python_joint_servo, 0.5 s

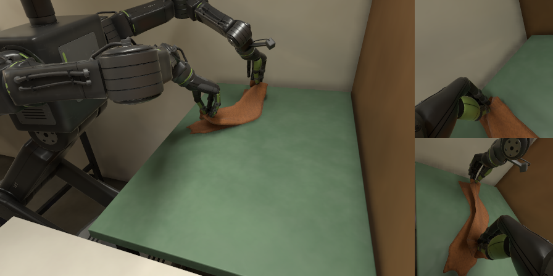R joints 97 8 -102 112 52 -69 84, 401 112 865, 4 2 -100, 85 52 4, 0, tips 15 39 125, 21 51 126, 4 49 126, -12 47 122, -28 49 109. L joints 106 47 -118 93 63 -86 113, 552 364 868, 3 3 -100, -43 -90 -4, 0, tips 15 -39 125, 21 -52 126, 3 -49 127, -13 -47 122, -28 -49 109. Torso joints 327. Base. Camera 569 -652 1271, -19 82 -55, 98 18 -7
right.servo_j([1.692, 0.139, -1.778, 1.953, 0.904, -1.201, 1.464])
right.gripper.move(0.000)
right.move_thumb(0.015, 0.039, 0.125)
right.move_index(0.021, 0.051, 0.126)
right.move_middle(0.004, 0.049, 0.126)
right.move_ring(-0.012, 0.047, 0.122)
right.move_little(-0.028, 0.049, 0.109)
left.servo_j([1.852, 0.825, -2.064, 1.619, 1.092, -1.507, 1.976])
left.gripper.move(0.000)
left.move_thumb(0.015, -0.039, 0.125)
left.move_index(0.021, -0.052, 0.126)
left.move_middle(0.003, -0.049, 0.127)
left.move_ring(-0.013, -0.047, 0.122)
left.move_little(-0.028, -0.049, 0.109)
torso.move(0.327)
base.move(0.000, 0.000, 0.000)

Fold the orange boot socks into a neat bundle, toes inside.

right.servo_j([1.638, 0.104, -1.810, 1.970, 0.828, -1.226, 1.527])
right.move_thumb(0.016, 0.042, 0.121)
right.move_index(0.021, 0.056, 0.125)
right.move_middle(0.004, 0.061, 0.126)
right.move_ring(-0.013, 0.063, 0.123)
right.move_little(-0.030, 0.064, 0.110)
left.servo_j([1.811, 0.862, -2.080, 1.658, 1.050, -1.490, 2.011])
left.move_thumb(0.016, -0.043, 0.121)
left.move_index(0.021, -0.058, 0.125)
left.move_middle(0.004, -0.059, 0.125)
left.move_ring(-0.013, -0.061, 0.123)
left.move_little(-0.030, -0.065, 0.110)
